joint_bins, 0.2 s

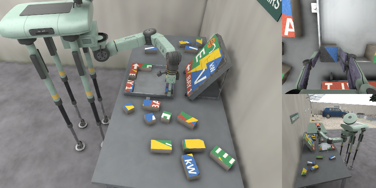R joints -12 99 82 96 81 98 110, 647 -310 55, 0 0 -100, 25 97 0, 61. Torso joints 571. Base. Camera 373 -1123 858, 8 70 -71, 99 -13 -2

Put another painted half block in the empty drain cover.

129 131 125 126 124 131 130 129 128 128 128 128
